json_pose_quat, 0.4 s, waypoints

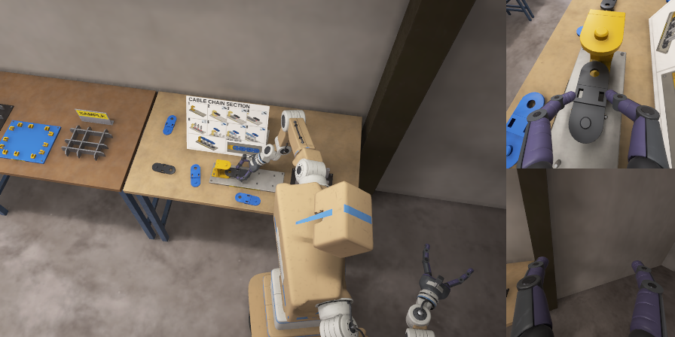R 423 -92 530, 67 74 -7, 75 -66 8, 126, tips 0 -74 146, 0 74 147. L -247 575 54, -71 1 -70, 1 100 0, 44, tips 0 30 145, 0 -30 145. Base. Camera -240 -460 1895, 3 49 -87, 100 -9 -1
{"right": {"position": [0.423, -0.092, 0.530], "rotation": [0.253, -0.657, -0.324, -0.632], "gripper": 0.126, "thumb": [0.000, -0.074, 0.146], "index": [0.000, 0.074, 0.147]}, "left": {"position": [-0.247, 0.575, 0.054], "rotation": [0.384, -0.003, -0.923, -0.003], "gripper": 0.044, "thumb": [0.000, 0.030, 0.145], "index": [0.000, -0.030, 0.145]}, "base": [0.000, 0.000, 0.000]}

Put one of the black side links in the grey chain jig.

{"right": {"rotation": [0.253, -0.656, -0.323, -0.633]}, "left": {"position": [-0.265, 0.579, 0.047], "rotation": [0.383, -0.011, -0.924, -0.005], "gripper": 0.029, "thumb": [0.000, -0.005, 0.130], "index": [0.000, 0.017, 0.122]}}
